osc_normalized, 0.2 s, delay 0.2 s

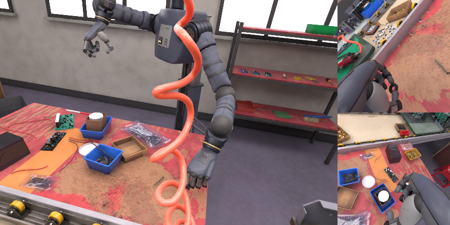R 507 129 1136, -25 24 -94, 96 -7 -28, 28, tips 16 15 109, 17 73 108, 6 44 75, -10 40 66, -22 39 60. L 376 660 820, 2 -2 -100, -92 -38 -1, 9, tips 18 -30 106, 18 -63 108, 6 -44 68, -10 -41 61, -21 -40 55. Camera 733 1003 1330, -50 -73 -45, -84 53 8

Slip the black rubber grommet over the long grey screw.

[-0.055, 0.091, -0.107, 0.143, 0.176, -0.074, 0.64, 0.002, 0.012, -0.018, -0.004, 0.022, 0.011, 0.000, 0.000, 0.012, 0.000, -0.006, 0.006, 0.001, 0.000, 0.004, 0.008, -0.202, 0.080, -0.176, -0.120, -0.031, 0.87, 0.000, 0.000, 0.000, 0.000, 0.000, 0.000, 0.000, 0.000, 0.000, 0.000, 0.000, 0.000, 0.000, 0.000, 0.000]
